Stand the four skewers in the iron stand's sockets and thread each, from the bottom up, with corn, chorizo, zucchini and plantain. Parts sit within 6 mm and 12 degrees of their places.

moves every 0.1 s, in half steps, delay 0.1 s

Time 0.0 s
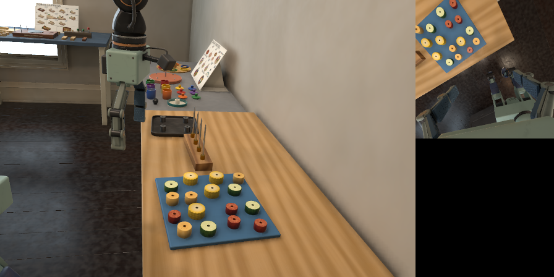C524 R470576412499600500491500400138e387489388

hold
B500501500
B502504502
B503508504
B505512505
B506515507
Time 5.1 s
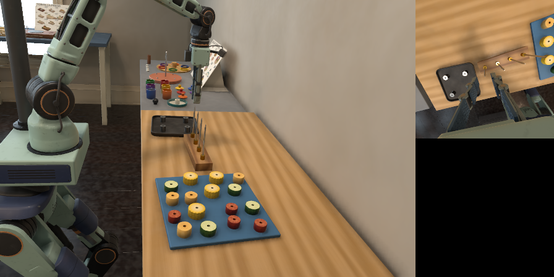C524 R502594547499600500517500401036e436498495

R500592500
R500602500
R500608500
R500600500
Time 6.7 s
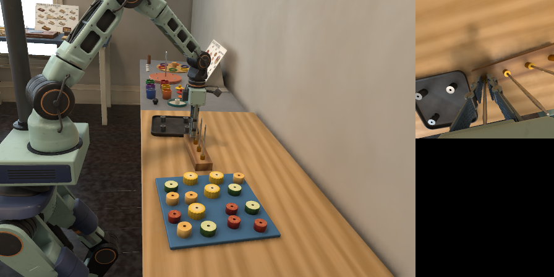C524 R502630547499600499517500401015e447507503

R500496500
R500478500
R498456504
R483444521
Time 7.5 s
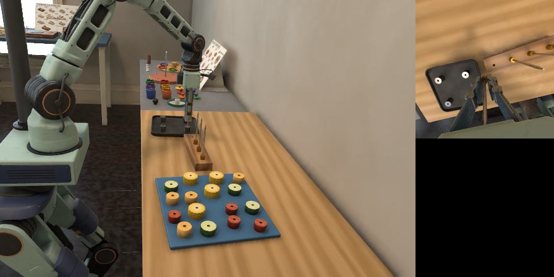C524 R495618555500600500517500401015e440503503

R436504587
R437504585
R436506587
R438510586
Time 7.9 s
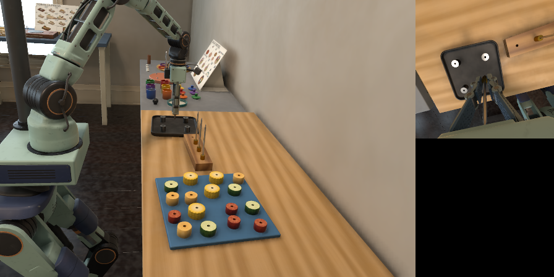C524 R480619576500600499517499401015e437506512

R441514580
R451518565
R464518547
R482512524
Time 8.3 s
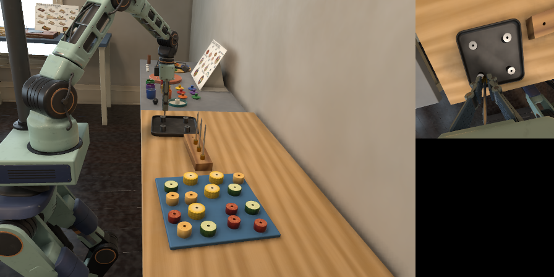C524 R468622592500600498517499401015e434511522

hold
hold
R500498500
R500500500
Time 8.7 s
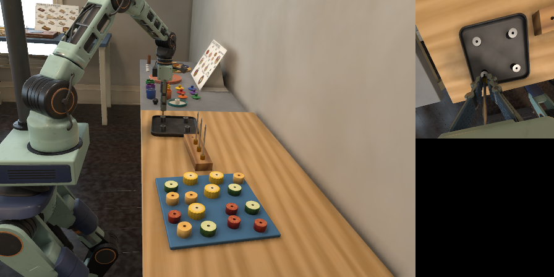C524 R467623594500600499517499401015e433512524

R500508500
R502516501
R502522501
R500524500
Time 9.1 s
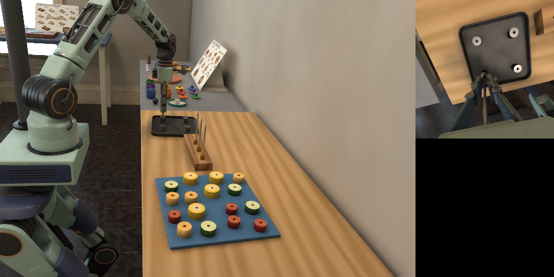C524 R467625594500600499517499401015e434513524

R501524498
R500522500
R500512500
R500504500
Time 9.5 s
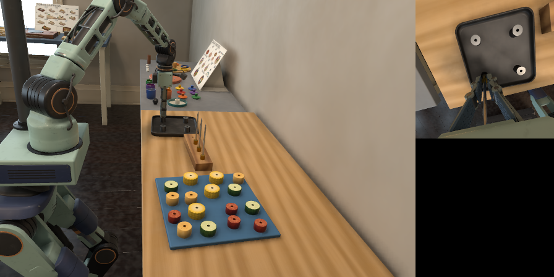C524 R467630594500600499517499401015e435515526

hold
hold
R500502500500500500521
hold
hold
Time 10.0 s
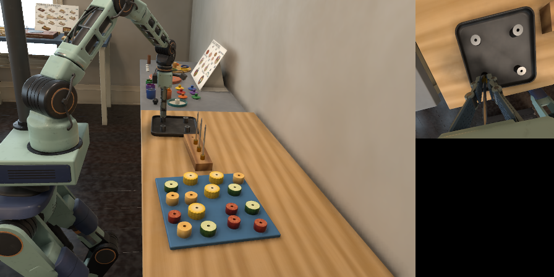C524 R467630594500600499517499401017e435515526

hold
hold
hold
R500484500
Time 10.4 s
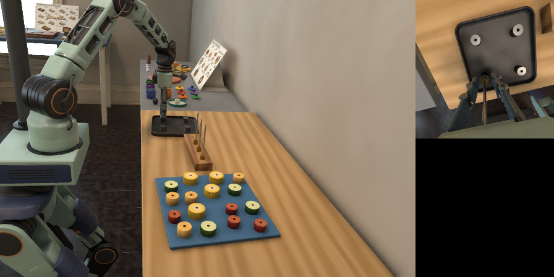C524 R467631594500600499517499401036e435515526

R500458500
R500428500
R500408500
R501398498
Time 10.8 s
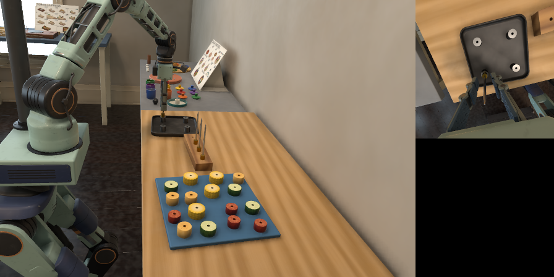C524 R467619594500600500517500401036e433512523

R503396495
R512404479
R527420458
R542444436
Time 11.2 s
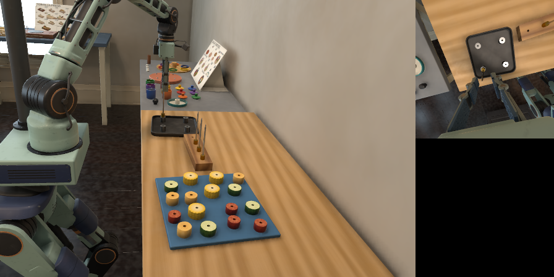C524 R469598591500600500517500401036e430506516

R551472418
R554492413
R557498410
R556500412
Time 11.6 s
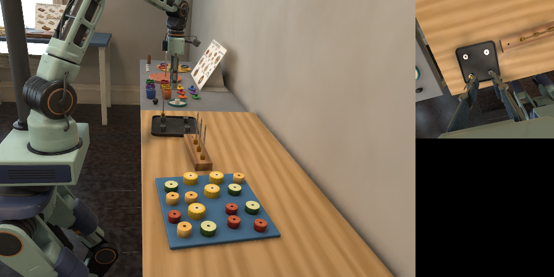C524 R480592574500600500517500401036e430500506

R557500410
R557500410
R556500412
R556500412
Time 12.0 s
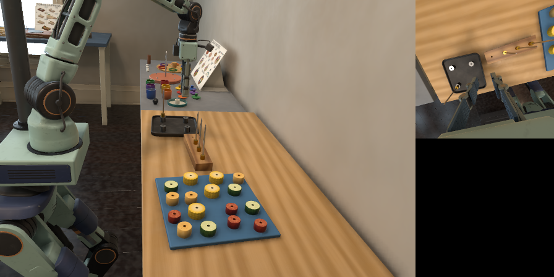C524 R492592554499600500517500401036e431497497

R555502409
R547506421
R538512441
R524512465
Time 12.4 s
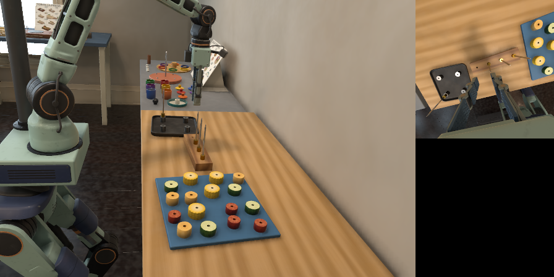C524 R502592537499600500517500401036e433496491

R510506485
hold
R500500500
hold
R500516500
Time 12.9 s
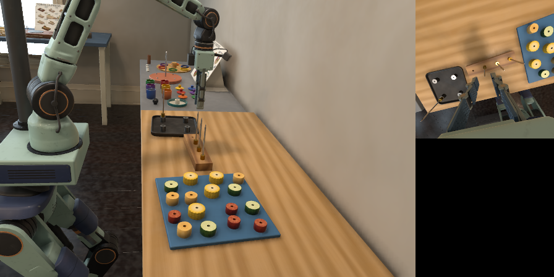C524 R505594532499600500517500401036e434496490

R500546500
R500576500
R500598500
R500606500
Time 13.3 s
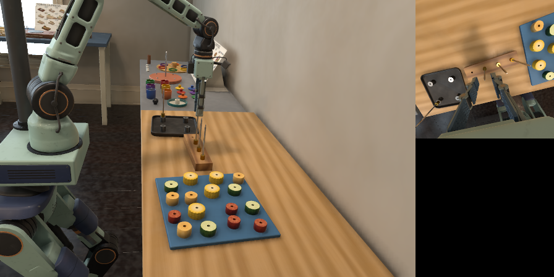C524 R505601532499600500517500401036e436497492

R500606500
R500588500
R500562500
R500534500
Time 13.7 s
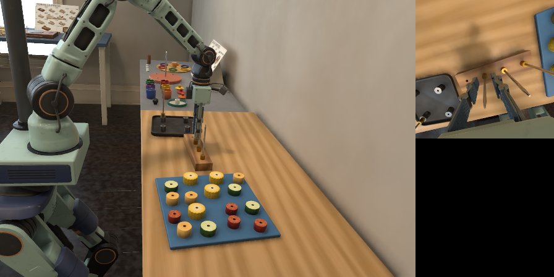C524 R505625532499600499517499401036e445503497

R500512500
hold
hold
R500500500
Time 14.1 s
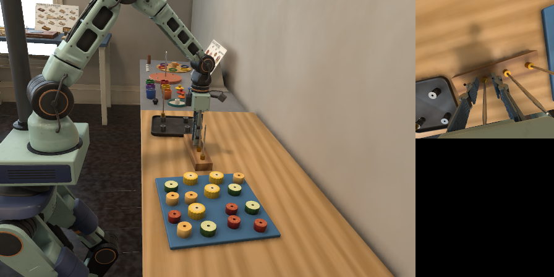C524 R505630532499600500517500401036e446504498

R500500500500500500473
hold
hold
hold
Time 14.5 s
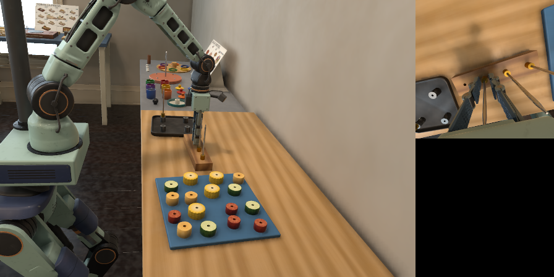C524 R505630532499600500517500401025e446504498

hold
hold
R500490500
R500470500
R497450512
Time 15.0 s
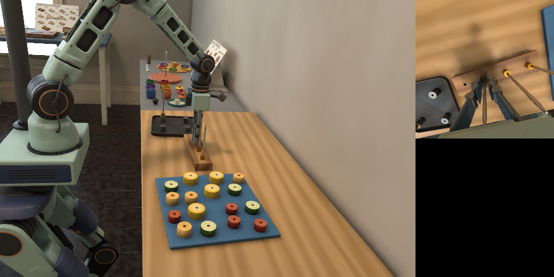C524 R505629532499600500517500401015e446504497

R493440532
R489452559
R484478583
R480496597
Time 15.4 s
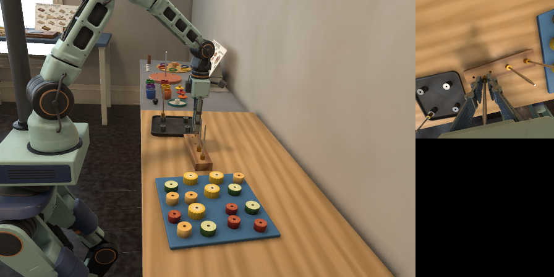C524 R504618539500600500517500401015e442502498

R478502600
R478504600
R480504601
R481504600
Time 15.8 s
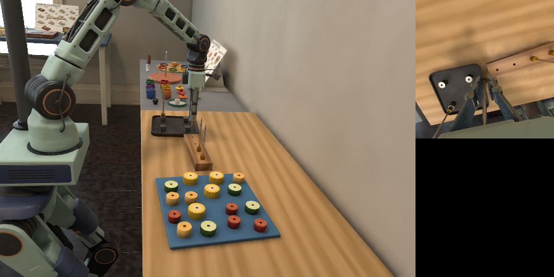C524 R499618561499600499517499401015e443507508

R481504600
R479506599
R480510597
R483516585
